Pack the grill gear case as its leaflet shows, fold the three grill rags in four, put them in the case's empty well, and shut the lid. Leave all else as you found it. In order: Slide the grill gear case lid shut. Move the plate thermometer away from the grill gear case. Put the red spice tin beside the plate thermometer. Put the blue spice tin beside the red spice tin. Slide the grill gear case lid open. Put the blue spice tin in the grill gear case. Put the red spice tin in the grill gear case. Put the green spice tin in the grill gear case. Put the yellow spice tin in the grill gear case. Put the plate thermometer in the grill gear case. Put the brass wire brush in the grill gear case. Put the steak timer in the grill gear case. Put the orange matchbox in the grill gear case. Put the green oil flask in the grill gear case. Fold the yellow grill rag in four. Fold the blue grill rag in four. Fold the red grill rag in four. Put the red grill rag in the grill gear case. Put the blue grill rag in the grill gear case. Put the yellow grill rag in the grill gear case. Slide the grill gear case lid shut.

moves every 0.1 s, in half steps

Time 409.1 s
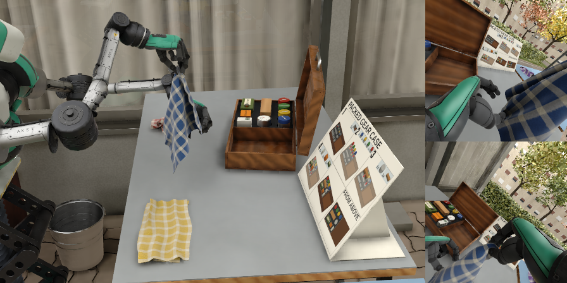C527 R473629615536593508591463521000t515533625i524547625m506547626r490543556l478542551e413634533 L478683630488541410401493509040t515481624i524426626m507426625r490460566l478461559e376670688

R513500500500476500500
R511498500501474498500
R511498498501474498500
R511500498500474500500
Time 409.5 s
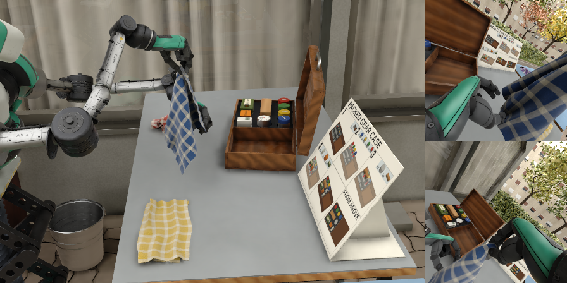C527 R476629615535593514585462537000t515533625i524547625m506547626r490543556l478542551e414637530 L478683630488541410401493509040t515481624i524426626m507426625r490460566l478461559e376670688

R513498500502476501500
R513498500502476501500
R511498500500474500500
R511500500500474500500
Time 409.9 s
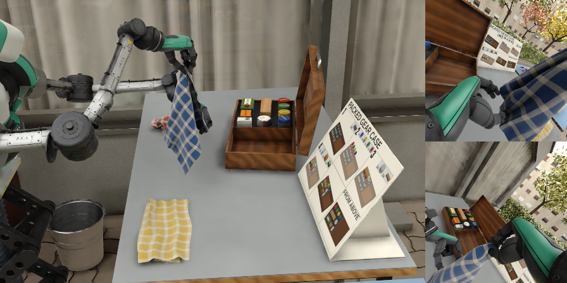C527 R478629615531593520578463551000t515533625i524547625m506547626r490543556l478542551e414638528 L478683630488541410401493509040t515481624i524426626m507426625r490460566l478461559e376670688

R511498500501476498500
R511500500501478498500
R509498499500482500500
R506498500502488501500t501517495
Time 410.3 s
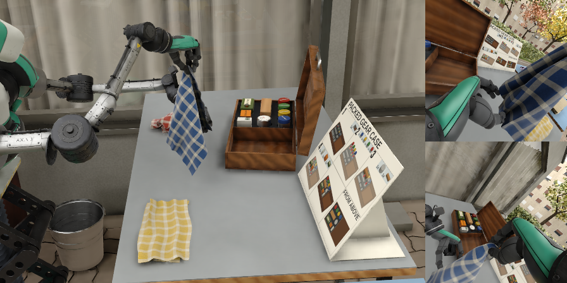C527 R480629615528593525569463563000t515533625i524547625m506547626r490543556l478542551e414639527 L478683630488541410401493509040t515481624i524426626m507426625r490460566l478461559e376670688

hold
R500500500
R498500499500500500500
hold
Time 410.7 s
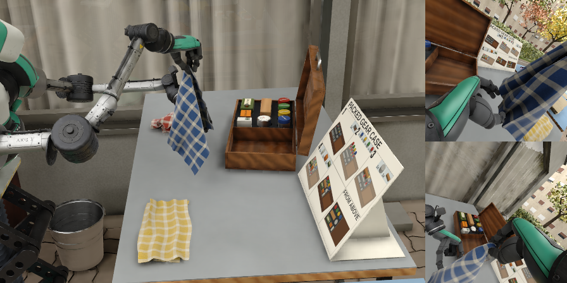C527 R481629616527593526567462564000t515533625i524547625m506547626r490543556l478542551e414640527 L478683630488541410401493509040t515481624i524426626m507426625r490460566l478461559e376670688

hold
hold
R500498500
hold
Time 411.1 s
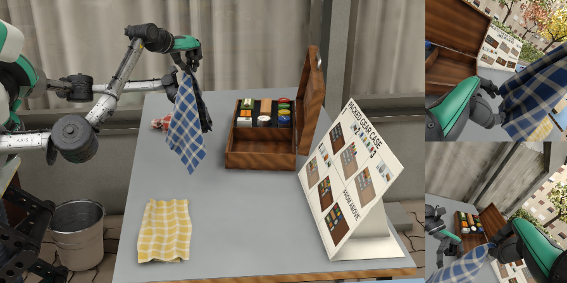C527 R481629616527593526567463564000t515533625i524547625m506547626r490543556l478542551e414640527 L478683630488541410401493509040t515481624i524426626m507426625r490460566l478461559e376670688

hold
hold
hold
hold
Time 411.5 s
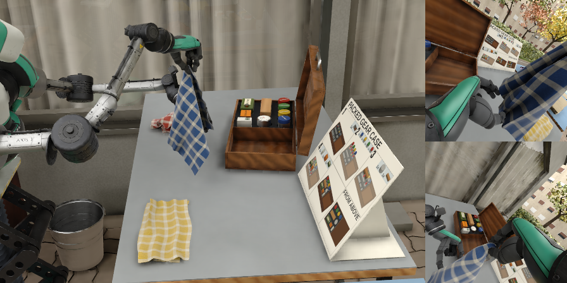C527 R481629616527593526567462564000t515533625i524547625m506547626r490543556l478542551e414640527 L478683630488541410401493509040t515481624i524426626m507426625r490460566l478461559e376670688

hold
hold
hold
hold
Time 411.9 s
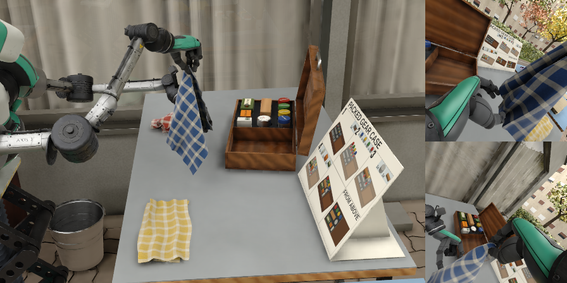C527 R481629616527593526567462564000t515533625i524547625m506547626r490543556l478542551e414640527 L478683630488541410401493509040t515481624i524426626m507426625r490460566l478461559e376670688

hold
hold
hold
hold
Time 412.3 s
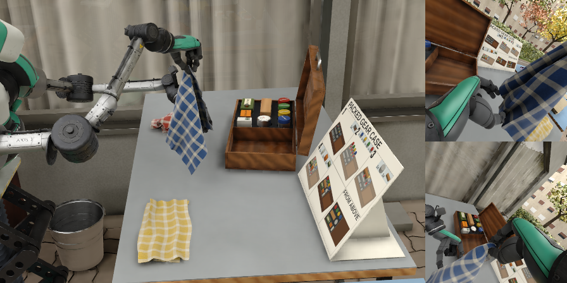C527 R481629616527593526567462564000t515533625i524547625m506547626r490543556l478542551e414640527 L478683630488541410401493509040t515481624i524426626m507426625r490460566l478461559e376670688

hold
hold
hold
hold
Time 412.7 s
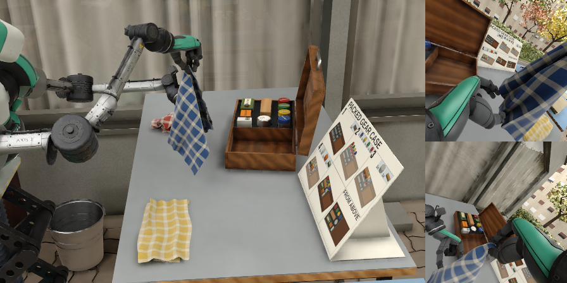C527 R481629616527593526567462564000t515533625i524547625m506547626r490543556l478542551e414640527 L478683630488541410401493509040t515481624i524426626m507426625r490460566l478461559e376670688

hold
hold
hold
hold
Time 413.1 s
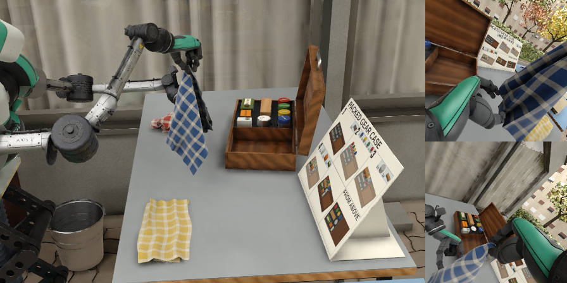C527 R481629616527593526567462564000t515533625i524547625m506547626r490543556l478542551e414640527 L478683630488541410401493509040t515481624i524426626m507426625r490460566l478461559e376670688

hold
hold
hold
hold
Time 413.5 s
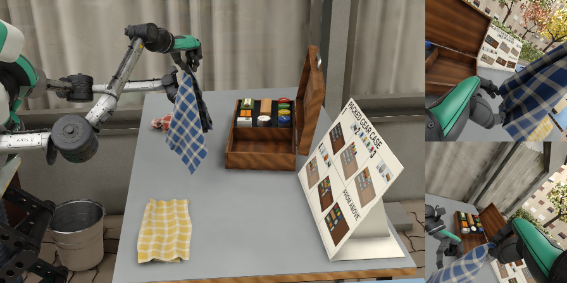C527 R481629616527593526567462564000t515533625i524547625m506547626r490543556l478542551e414640527 L478683630488541410401493509040t515481624i524426626m507426625r490460566l478461559e376670688

hold
hold
hold
hold
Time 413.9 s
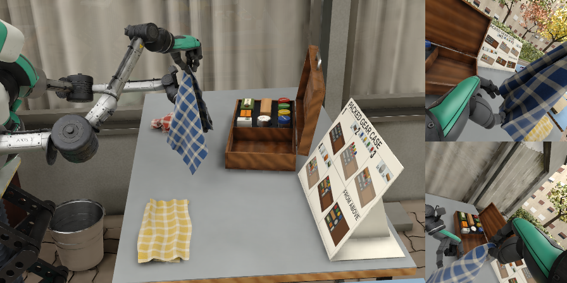C527 R481629616527593526567462564000t515533625i524547625m506547626r490543556l478542551e414640527 L478683630488541410401493509040t515481624i524426626m507426625r490460566l478461559e376670688

hold
hold
hold
hold
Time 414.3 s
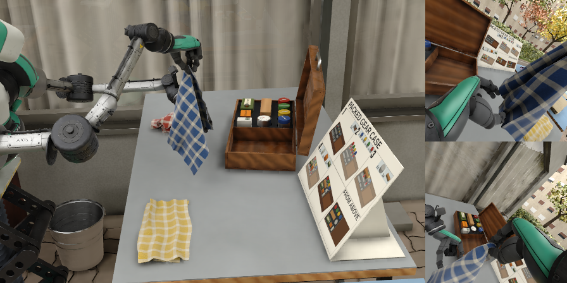C527 R481629616527593526567462564000t515533625i524547625m506547626r490543556l478542551e414640527 L478683630488541410401493509040t515481624i524426626m507426625r490460566l478461559e376670688

hold
hold
hold
hold
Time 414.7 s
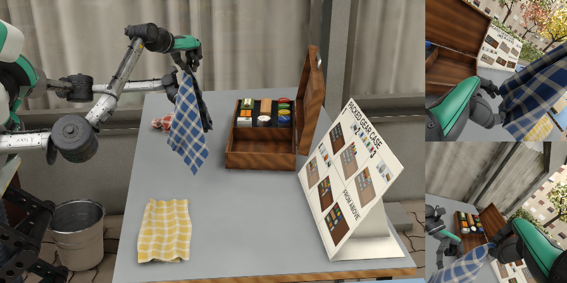C527 R481629616527593526567462564000t515533625i524547625m506547626r490543556l478542551e414640527 L478683630488541410401493509040t515481624i524426626m507426625r490460566l478461559e376670688

hold
hold
hold
hold
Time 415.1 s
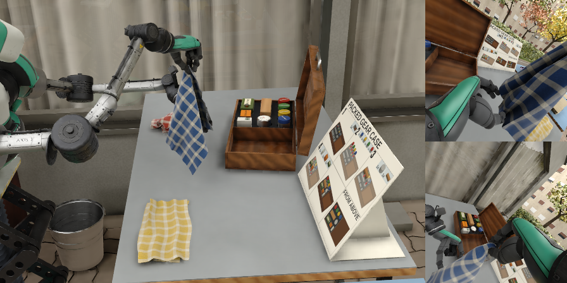C527 R481629616527593526567462564000t515533625i524547625m506547626r490543556l478542551e414640527 L478683630488541410401493509040t515481624i524426626m507426625r490460566l478461559e376670688

hold
hold
hold
hold
hold
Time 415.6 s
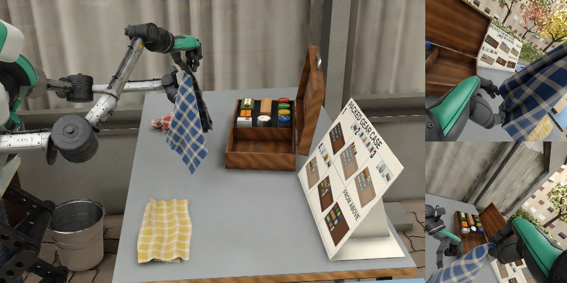C527 R481629616527593526567462564000t515533625i524547625m506547626r490543556l478542551e414640527 L478683630488541410401493509040t515481624i524426626m507426625r490460566l478461559e376670688

hold
hold
hold
hold
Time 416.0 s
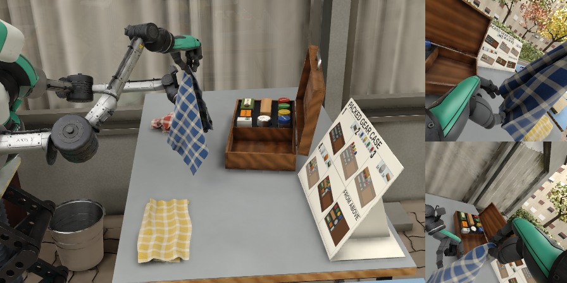C527 R481629616527593526567462564000t515533625i524547625m506547626r490543556l478542551e414640527 L478683630488541410401493509040t515481624i524426626m507426625r490460566l478461559e376670688

hold
hold
hold
hold
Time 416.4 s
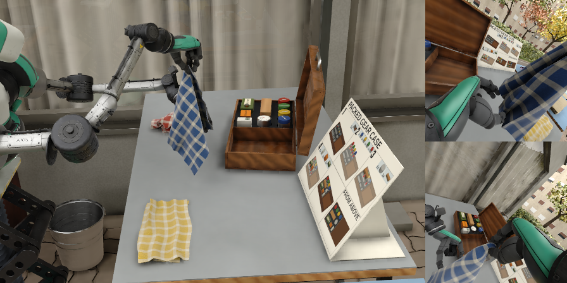C527 R481629616527593526567462564000t515533625i524547625m506547626r490543556l478542551e414640527 L478683630488541410401493509040t515481624i524426626m507426625r490460566l478461559e376670688

hold
hold
hold
hold
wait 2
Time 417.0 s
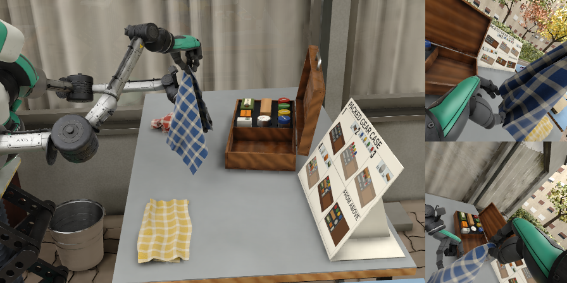C527 R481629616527593526567462564000t515533625i524547625m506547626r490543556l478542551e414640527 L478683630488541410401493509040t515481624i524426626m507426625r490460566l478461559e376670688

hold
hold
hold
hold
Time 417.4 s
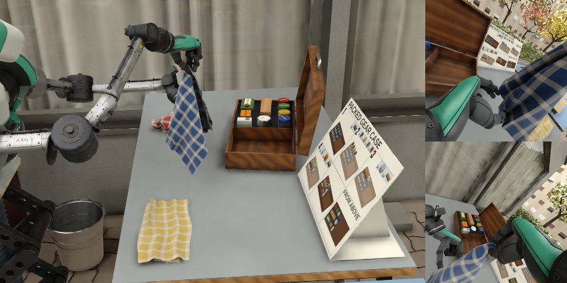C527 R481629616527593526567462564000t515533625i524547625m506547626r490543556l478542551e414640527 L478683630488541410401493509040t515481624i524426626m507426625r490460566l478461559e376670688

hold
hold
L498502495
L496506488e497496503
L495510483
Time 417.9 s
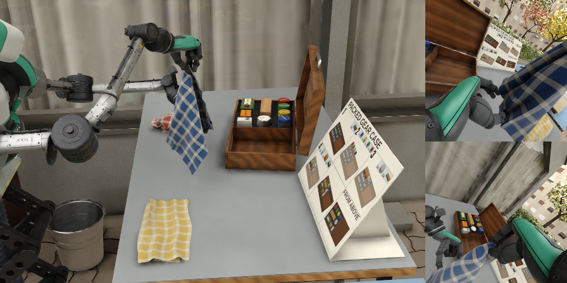C527 R481629616527593526567462564000t515533625i524547625m506547626r490543556l478542551e414639527 L478684629488541410401493509040t515481624i524426626m507426625r490460566l478461559e376670688

L495508485
L495508485
L496506488t500497500i500505500m500503500
L497504490t500494500i500507500m500505500
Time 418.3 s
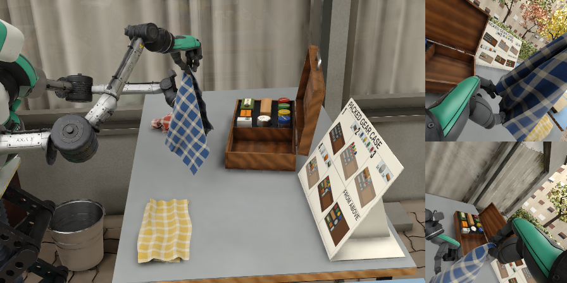C527 R481629616527593526567462564000t515533625i524547625m506547626r490543556l478542551e414639527 L477686626488541410401493509039t515480624i524427626m507426625r490460566l478461559e375671688

L498502495m500505500
L500502496t500495500i500507500m500505500
L500502496t500496500i500507500m500505500
Lt500496500i500507500m500505500
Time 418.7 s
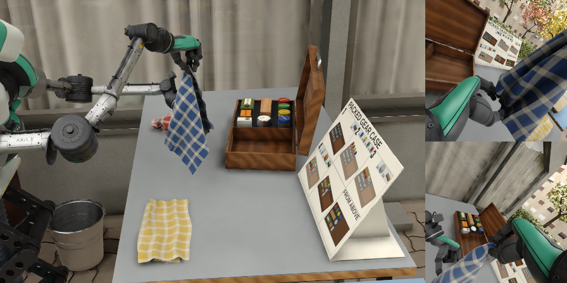C527 R481629616527593526567462564000t516533625i524547625m506547626r490543556l478542551e414639527 L477686625488541410401493509025t515474624i524436626m507433625r490460566l478461559e375671687

L499500497t500496500i500507499m500505500
L499500497t500495500i500507499m500506500
L499500497t500495500i500506500m500506500
Lt500495500i500505500m500506500
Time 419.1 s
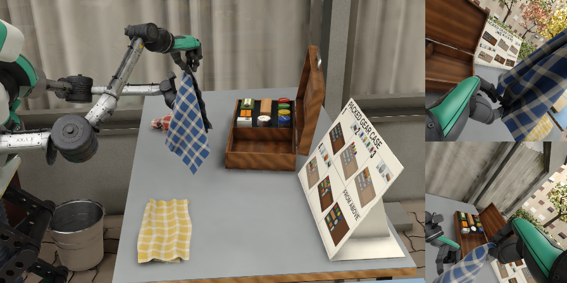C527 R481629616527593526567462564000t516533625i524547625m506547626r490543556l478542551e414639527 L477687625488541410401493509012t515469624i524444625m507440626r490460566l478461559e375671687

Lt500495500i500505500m500506500
Lt500495500i500506500m500506500
Lt500495500i500505499m500506500
Lt500495500i500505499m500506500
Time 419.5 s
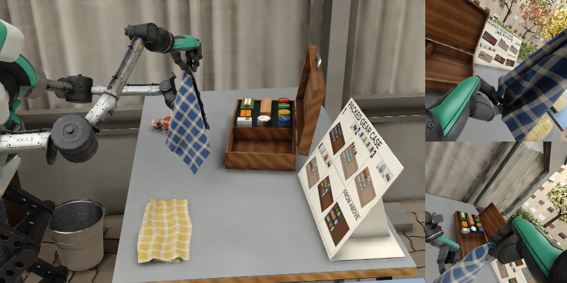C527 R481629616527593526567462564000t515533625i524547625m506547626r490543556l478542551e414639527 L477687625488541410401493509000t515463625i524450625m507447626r490460566l478461559e375671687

Lt500495500m500506500
Lt500494500
Lt500493499m500503499
Lt500493499
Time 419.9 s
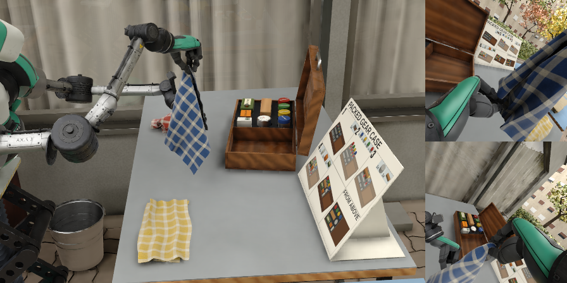C527 R481629616527593526567462564000t515533625i524547625m506547626r490543556l478542551e414639527 L477687625488541410401493509000t515460626i525452625m507451627r490460566l478461559e375671687

Lt500495498i499502499m499504498
Lt501493498i498504499m499505498r500500498l500500498
Lr500500497
Lt501493498l501500497
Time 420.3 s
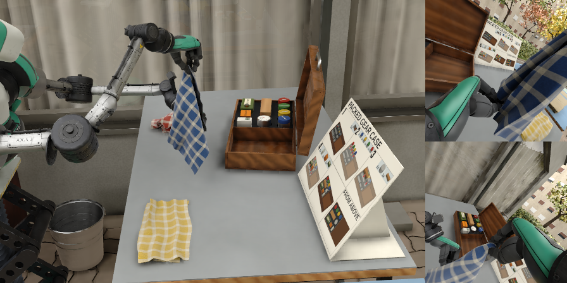C527 R481629616527593526567462564000t516533625i524547625m506547626r490543556l478542551e414639527 L477687625488541410401493509000t515460625i524453625m507451626r490460564l478461558e375671687

Lt501489496i499504498m499506497r500499498l501499498
Lt502483494i498506498m499508496r500500497l501499498
Lt502482493i498506497m499509495l500500498
Lr500500497l500500498
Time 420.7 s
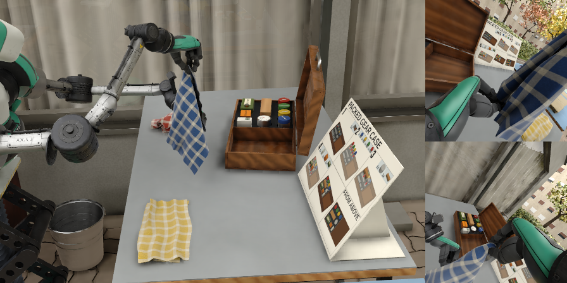C527 R481629616527593526567462564000t515533625i524547625m506547626r490543556l478542551e414639527 L477687625488541410401493509000t515459625i524454624m507452626r490460561l479460555e375671687

Lr500500497l500500498
Ll500499498
Lr500499498l500499498
Ll500499498
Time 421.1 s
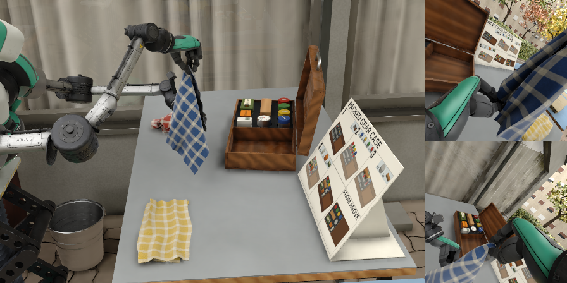C527 R481629616527593526567462564000t515533625i524547625m506547626r490543556l478542551e414639527 L477687625488541410401493509000t515459625i524453624m508452626r491459558l478459552e375671687

Lr499499498
Lr499499498l500499499
hold
Lr500498499
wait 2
L500496506
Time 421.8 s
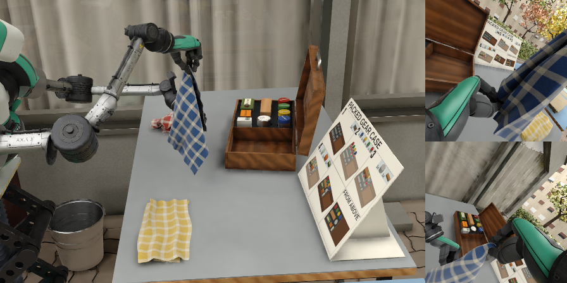C527 R481629616527593526567462564000t516533625i524547625m506547626r490543556l478542551e414639527 L477687625488541410401493509000t515459625i524453624m508452626r490457556l478458551e375671687

L501494513t501486495i497505498m498507496r500500501l500501501
L502492518t500496498i499498500m499499498r500501502l500500503
L501492515t500499499i499496500m499497498r500504506l501502507
L503490516t500506500i500492501m499491500r500502505l501501504
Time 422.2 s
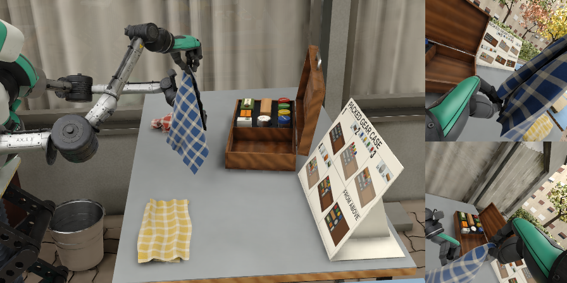C527 R481629616527593526567462564000t515533625i524547625m506547626r490543556l478542551e414639527 L477685628488541410401493509000t515459624i524449625m507449625r490460560l478460556e375671688

L503490516t500501500i500497501m499497500r500501504
L505488515t500506500i501493500m500493500r500500502l500500502
L507488515t500502500i500497500m499498500r500500502
L515482516t500508500i500492500m500492500r500500502
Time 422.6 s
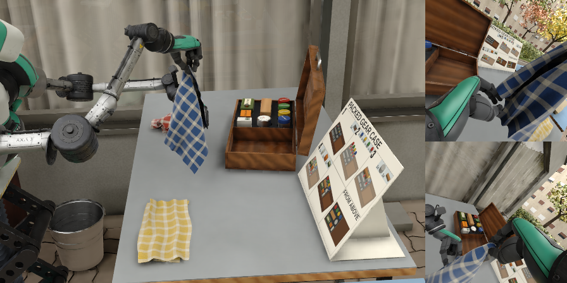C527 R481629616527593526567462564000t515533625i524547625m506547626r490543556l478542551e414639527 L479683631489541410401493509006t515464624i524443625m507443625r490460563l478460558e376670688

L522476516t500502500i500498500m500498500r500500502
L526472516t500507500i500493500m500493500r500500502l500501501
L529472515t500502500i500498500m500499500r500500502
L526476512t500507500i500493500m500493500
